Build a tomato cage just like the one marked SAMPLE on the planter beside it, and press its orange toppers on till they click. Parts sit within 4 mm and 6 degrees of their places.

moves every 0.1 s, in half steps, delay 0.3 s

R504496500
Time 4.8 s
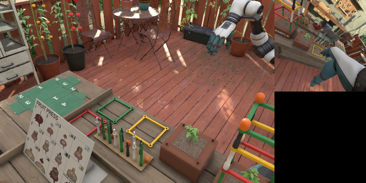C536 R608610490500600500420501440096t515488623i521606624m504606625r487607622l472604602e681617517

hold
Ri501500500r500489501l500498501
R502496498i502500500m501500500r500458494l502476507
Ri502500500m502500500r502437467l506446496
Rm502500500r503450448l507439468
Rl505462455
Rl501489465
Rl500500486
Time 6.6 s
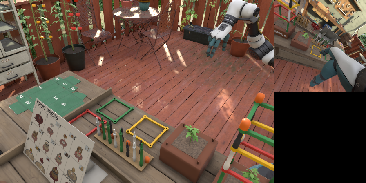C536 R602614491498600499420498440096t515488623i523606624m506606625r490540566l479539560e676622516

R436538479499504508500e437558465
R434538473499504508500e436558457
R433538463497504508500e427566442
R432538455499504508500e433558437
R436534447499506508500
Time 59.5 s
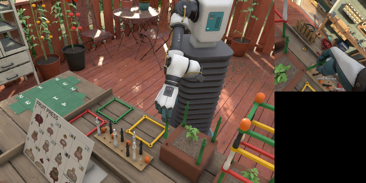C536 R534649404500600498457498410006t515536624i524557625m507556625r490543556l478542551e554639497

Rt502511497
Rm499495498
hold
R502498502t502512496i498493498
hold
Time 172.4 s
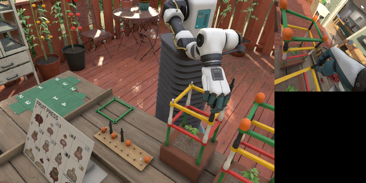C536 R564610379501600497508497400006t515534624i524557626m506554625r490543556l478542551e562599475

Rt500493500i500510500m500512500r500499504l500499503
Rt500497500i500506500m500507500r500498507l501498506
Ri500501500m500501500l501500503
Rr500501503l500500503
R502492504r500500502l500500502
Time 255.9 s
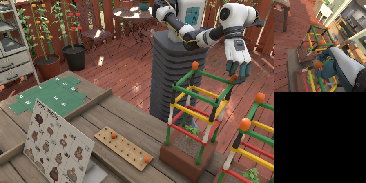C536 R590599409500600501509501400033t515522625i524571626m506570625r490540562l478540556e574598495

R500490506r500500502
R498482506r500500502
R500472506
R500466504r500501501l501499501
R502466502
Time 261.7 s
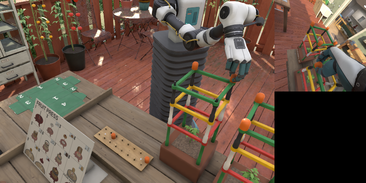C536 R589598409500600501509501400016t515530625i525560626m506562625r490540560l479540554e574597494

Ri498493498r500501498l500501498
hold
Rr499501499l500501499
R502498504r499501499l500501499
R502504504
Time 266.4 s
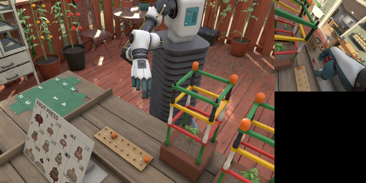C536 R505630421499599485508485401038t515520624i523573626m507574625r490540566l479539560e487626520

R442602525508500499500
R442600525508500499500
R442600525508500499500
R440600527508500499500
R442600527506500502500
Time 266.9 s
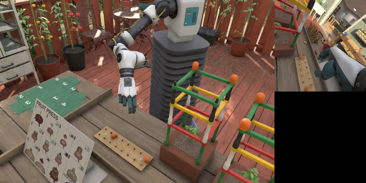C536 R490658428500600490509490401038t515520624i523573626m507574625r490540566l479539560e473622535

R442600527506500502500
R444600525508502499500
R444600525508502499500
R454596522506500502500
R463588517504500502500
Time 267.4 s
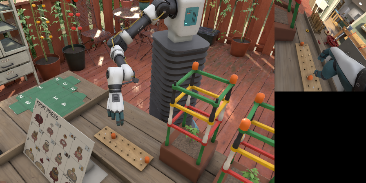C536 R476680433500600496508496400038t515520624i523573626m507574625r490540566l479539560e473625540

R481576510
R494564504
R502552502
R502542502
R502524502
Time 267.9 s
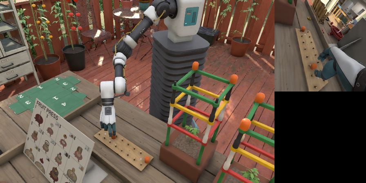C536 R468702437500600499508499400038t515520624i523573626m507574625r490540566l479539560e481633537

R502508502
hold
hold
hold
R504498502502498500500t500505500i500495500m500495500
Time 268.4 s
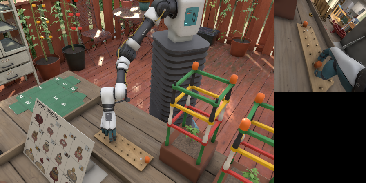C536 R468707437500600499508499400038t515520624i523573626m507574625r490540566l479539560e485636535

hold
R504498500t500505500i500494500m500495500
Rt500505500i500494500m500495500
Rt500504500i500494500m500495500
Rt500505500i500494500m500495500
Rt500505500i500494500m500495500
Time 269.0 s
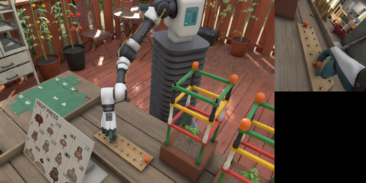C536 R469708436500600500509500400024t515527625i523565626m507566625r490540566l479539560e486636534

Rt500500499i500499500m500495500
Rt500499500m500495500
R502492502t501507498i500495498m500499499
R502474502t501515497i499492498m499497498r500500497l501501498
R502452502t501514497i499494498m500498498
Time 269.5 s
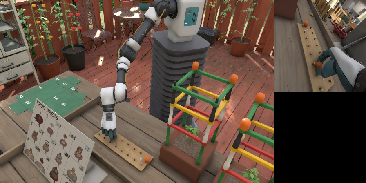C536 R469708436500600500509500400019t515527625i524562626m507561626r490540566l479539560e486636534

R502426502t501513497i499493498m500496498r500500497l501500497
R502410504i499492498m500494498r500500497l501500497
R502400502t502513497r500500497
R506398502t502514496i498491497m499494497r500500497l500500498
R514396495t502516495i498490497m499493497r500500497l500500498
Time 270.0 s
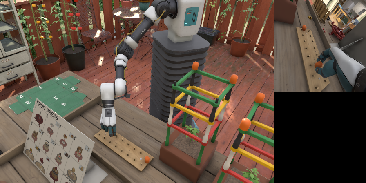C536 R469694436500600500509500400015t514531624i525561626m506561625r490540562l479539556e479631538

R525394490l500500498
R539398483r500501497l500501498
R552398478t502516495l500501498
R562400473
R568400468t502517495i498490496r499501499l500501499
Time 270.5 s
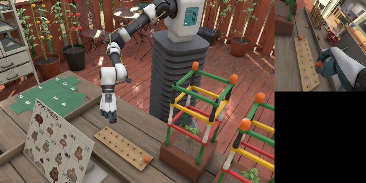C536 R472672435500600500509500400014t515531624i524560626m506561625r490540558l479540553e468616539

R570404468i497489496m500493497l500501499
R570404468r500501499
R570402468r500502499
R570402468
R572402468502500500500
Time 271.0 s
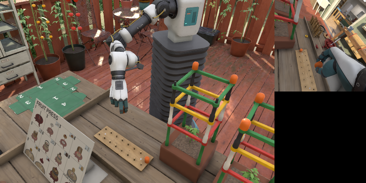C536 R489647427500600500509500400015t514531624i524560626m506561625r490542556l478541551e475619529

R570404468
R570404468
R568404468
R568402470
R568402470
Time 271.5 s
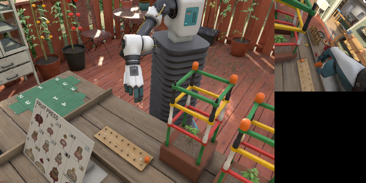C536 R506625418500600501509501400015t514531624i524560626m506561625r490543556l478541551e497623509

R570402470
R570402470
R568402470
R566406473
R564422473
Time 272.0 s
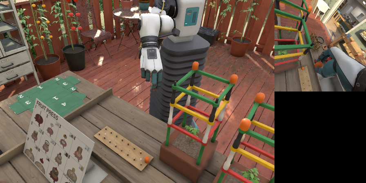C536 R520604411500600501509501400015t514531624i524560626m506561625r490543556l478541551e522610491

R560444475
R541484485
R520514494
R502522502
R500510502
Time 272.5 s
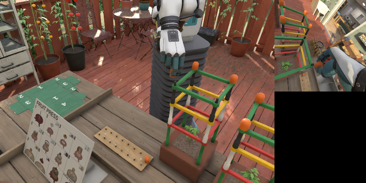C536 R534589404500600501509501400015t514531624i524560626m506561625r490543556l478541551e538594485

R500500504
hold
hold
hold
hold
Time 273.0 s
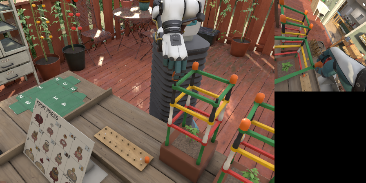C536 R534593404500600501509501400015t514531624i524560626m506561625r490543556l478541551e538597486

R502500504494500494500
R502504506489500491500
R503506508
R502506506
R504510504
R504516504
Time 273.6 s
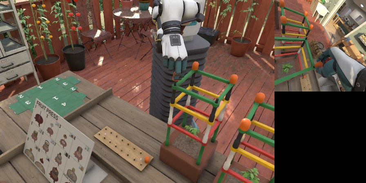C536 R535594404504600497508496400015t514531624i524560626m506561625r490543556l478541551e535601487

R502518504
R500518504
R500510504
hold
hold
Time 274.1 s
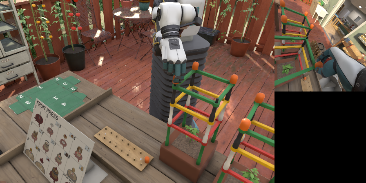C536 R535598405504600497508496400015t514531624i524560626m506561625r490543556l478541551e535605488

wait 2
Rt501509498i499494498m500497499
Rt501500500i500499500m500499500
Rt500498500i500502500m500502500
Rt500496500i500504500m500504500
Rt500493500i500510500m500509500r500499502l500499501
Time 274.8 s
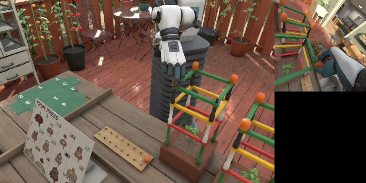C536 R535599405504600497508496400016t514530625i524561626m506561625r490543556l478541551e535605488

Ri500510499m500510500r500497503l501497503
Rt500497500i500506500m501505500r500498506l500498505
Ri500501500r500499504l500499503
Ri500499500l500500502
Rr500500502l501500502
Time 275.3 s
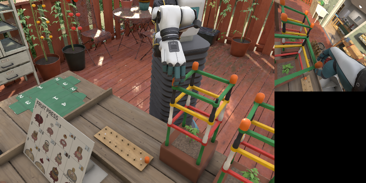C536 R535599405504600497508496400034t515523625i524572625m506571625r490540559l479539554e535605488

R500494502
R500490504r500500502
R498482504r500500502l500500502
R500472506r500500502
R500466504r500500502l500500502
R502462500
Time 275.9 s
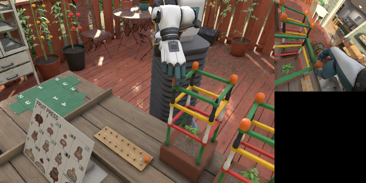C536 R535598405504600497509496400033t515523625i524571625m507571625r490540564l479539557e535605488

R503468492
R505476482
R506486475
R504494474
R503500482
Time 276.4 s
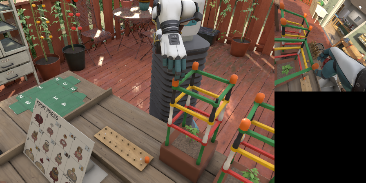C536 R535591404504600497508496400033t515523625i524571625m507571625r490540566l478539560e536598486

R501506492
R502508500
R502512504
R500514502
R500520500
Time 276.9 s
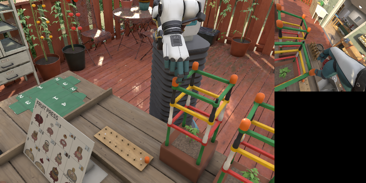C536 R535592398504600497509496400033t515523625i524571625m507571625r490540566l478539560e538594485

R500530498t501500500
R500536496
R500540496
Rt500496501
R504538494t499494501
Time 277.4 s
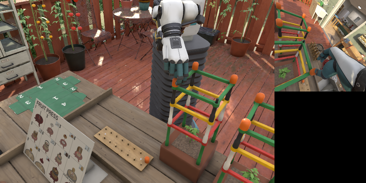C536 R535593398504600495508495400030t515526624i524571625m507571625r490540566l478539560e537596485

Rt499492502
Rt498490503
Rt498490503
R504534496t498489503
R504526498t498489503
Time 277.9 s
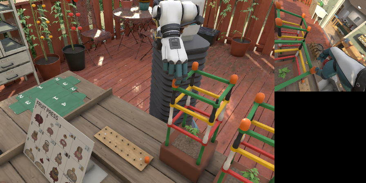C536 R534594398505600496508495400027t516528622i524571625m507571625r490540566l478539560e537595485

R504516500t498489503
R504504502t499491502
R504492504
R505488510
R503484518t500498500
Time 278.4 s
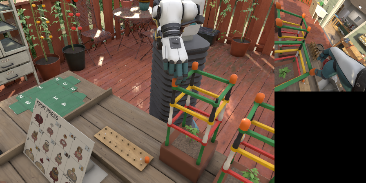C536 R535593398504600497508496400034t515521625i524571625m507571625r490540566l478539560e537594485

R501488532t500504499
R499496538t501506499
R499514532t501506499
R500528520
R501532510
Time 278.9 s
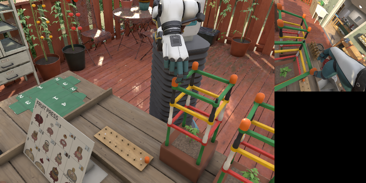C536 R535592403504600496508496400036t515520625i524571625m507571625r490540566l478539560e536598486

R502526504
R502514504
R502504504
R502498504
hold
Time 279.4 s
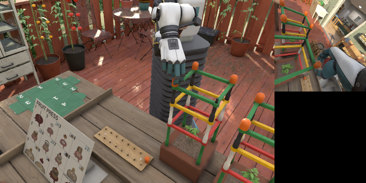C536 R534598405504600497508496400032t515523625i524571625m507571625r490540566l478539560e534605488

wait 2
R500498502t500506500i500495500m500495500
R500500502
Rt500505500i500495500m500495500
Rt500505500i500495500m500495500
Rt500505500i500495500m500495500
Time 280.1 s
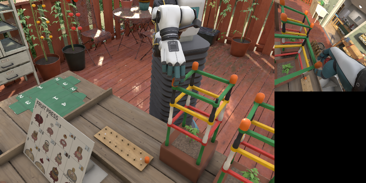C536 R534599405504600497508496400027t515526625i524568625m507568625r490540566l478539560e534605488

Rt500503500i500495500m500495500
Rt500504498i500498499m500499499
Rt500510497i499497499m500497498r500500498l500501498
R500492502t501515495i499495498m499495497r500500497l501500497
R500488502l501501497
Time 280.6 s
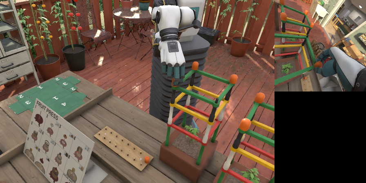C536 R534599405504600496508496400018t515529625i524562626m507563626r490540566l478539560e534605488

R500486504i499493498m500494498r500500497l501501497
R502490504m500494498r500500497
Rt501512497l500500498
Rr500500497l500500498
hold
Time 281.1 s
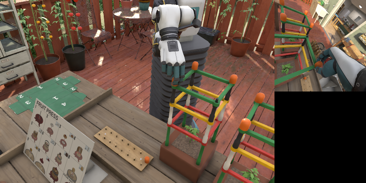C536 R534598404504600496508496400016t515532624i524562625m506563625r490541561l479540555e534604488

Rr500501497l500501498
hold
hold
R502500504r499501499l500501499
R502506504
hold
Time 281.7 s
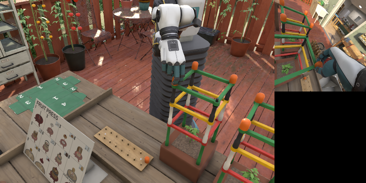C536 R534598404504600496508496400016t515532624i524562625m506563625r490541557l478541552e534604488

Rr500501499l500500499
R500496504
hold
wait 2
Rt501509497i499495498m500496498
Rt500503499i500498499m500498499
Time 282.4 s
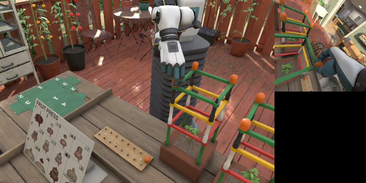C536 R534599404504600497508496400016t515531624i524562625m506563625r490543556l478542551e534605488

Rt500499500i500501500m500501500
Rt500497500i500503500m500503500
Rt500496500i500505500m500505500
Rt500489500i500511500m500511500r500500503l501498504
Rt500491500i500509500m500508500r500499504l500499503
Rt500495500i499505500r500498507l501498506
Rr500499504l500499503
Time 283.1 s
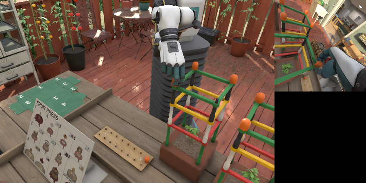C536 R534599404504600496508496400028t515525624i524569625m506569625r490543557l478541551e534605488

Rr500501503l500500503
R502494504r500500502l500500502
R502478504r500500502
R502460504
R502440504r500499501l501500501
